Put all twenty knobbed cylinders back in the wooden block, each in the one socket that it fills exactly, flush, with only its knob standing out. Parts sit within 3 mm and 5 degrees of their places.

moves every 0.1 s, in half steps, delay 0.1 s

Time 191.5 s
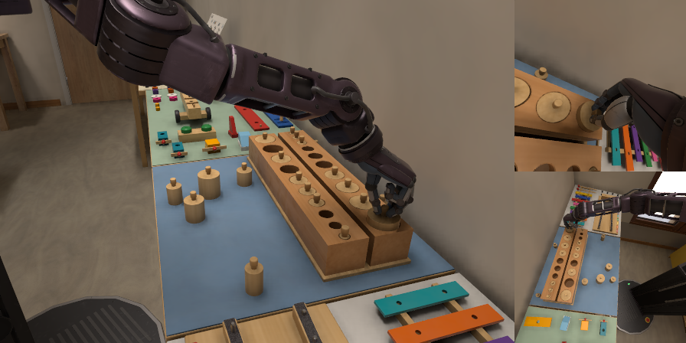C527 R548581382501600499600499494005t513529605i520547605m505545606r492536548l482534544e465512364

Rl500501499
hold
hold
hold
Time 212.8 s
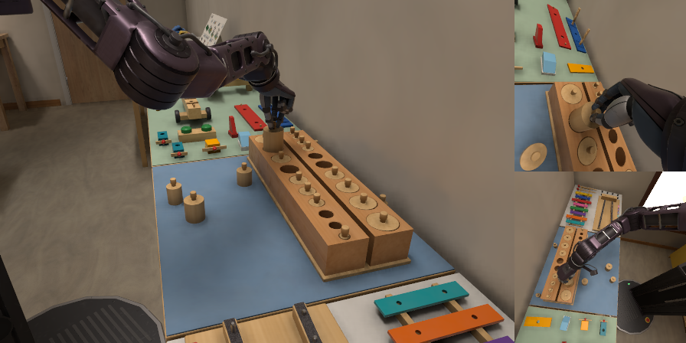C527 R505572458503600500556498583004t513531605i520548605m506547606r491536547l482535543e463523378

R497510501
R497510501
R497512501
R497510501
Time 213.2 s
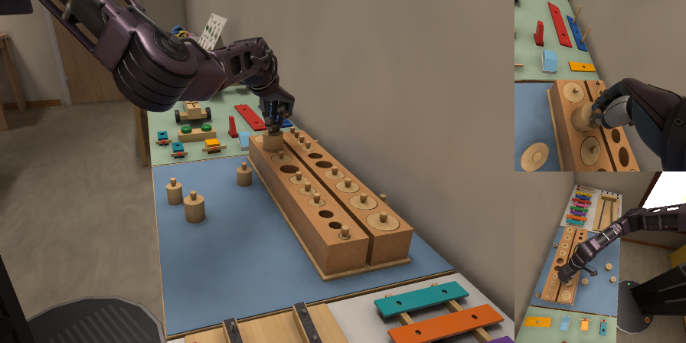C527 R505574458503600500556499583004t513531605i520548605m506547606r491536547l482535543e463524379

R497510501
R500510500
R500510500
R499510502
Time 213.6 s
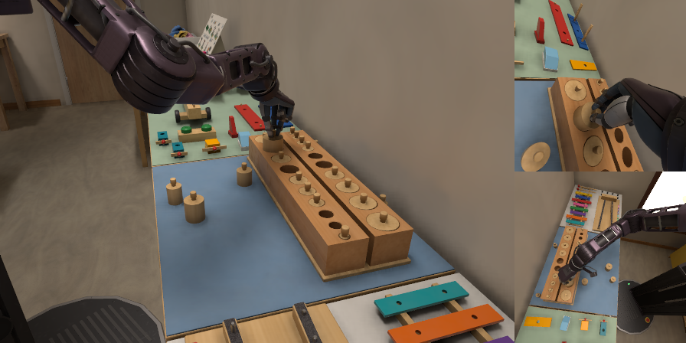C527 R505577458503600500556499583004t513531605i520548605m506547606r491536547l482535543e462525379

R497510501
R497510501
R498510499
R497510501
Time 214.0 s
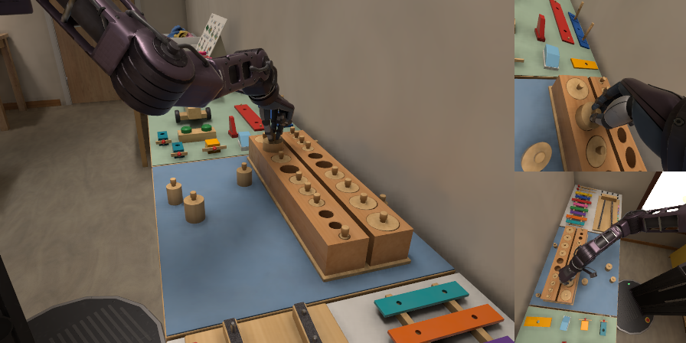C527 R505579458503600500556499583004t513531605i520548605m506547606r491536547l482535543e461526380

R499510502
R499510502
R499510502
R497510501
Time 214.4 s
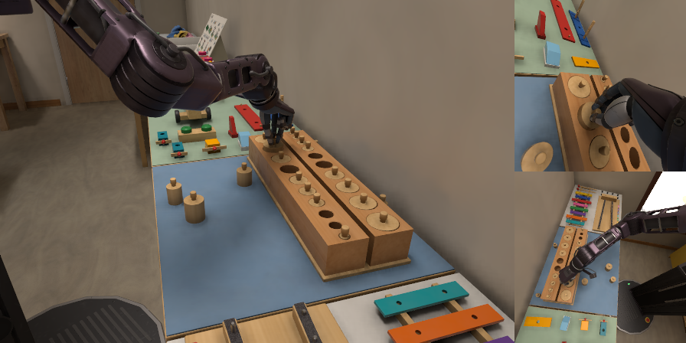C527 R505581459503600500556498583004t513531605i520548605m506547606r491536547l482535543e461527380

R498510499
R498510499
R497508501
hold
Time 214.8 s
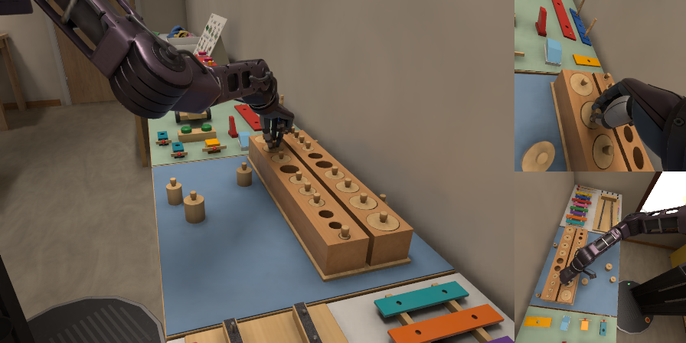C527 R505584458503600500556498583004t513531605i520548605m506547606r491536547l482535543e460527381

hold
hold
R500500500500498500500t500507498i499496499m499496499
R500498500t499500500i500499500m500499500
R498496499t500498500i500502500m500502500
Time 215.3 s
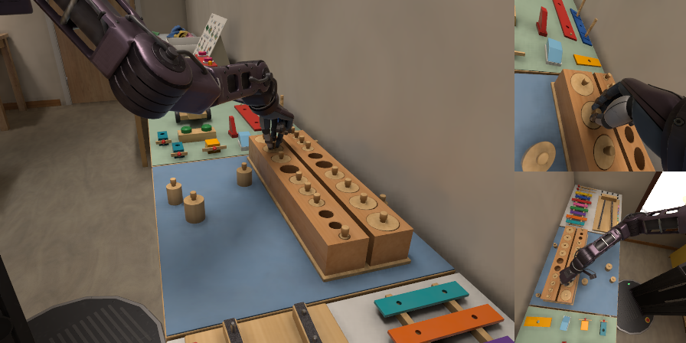C527 R505584458503600500555498583005t513530605i520548606m505547606r491536547l482535543e460528381

R497492501500498500500t500496500i500504500m501504500
R497478501t500491499i500511499m500511499r500500501l500500501
R496464500t500490499i500512499m500512498r500500503l501498502
R481462488500490500500t500493500i500507500m499508499r500499503l500499504
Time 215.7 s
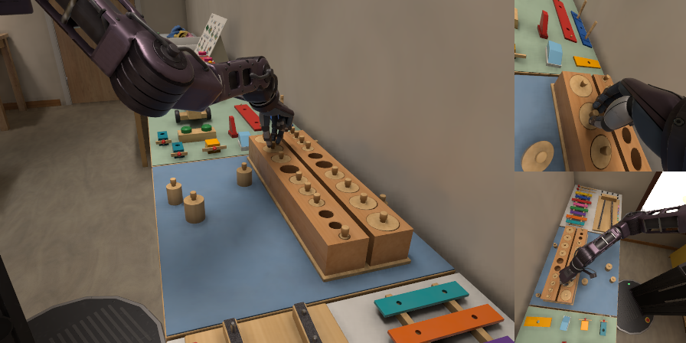C527 R505581458503600500554498584018t513524605i520555605m506554606r491536548l482535543e461527380

R463470475499480502500t500497500m500503500r500498505l500499503
R449484463499470502500i500499500r500499503
R439500458501466503500m500499500r500500503l500500501
R439522458500466504500r500500502l501500501
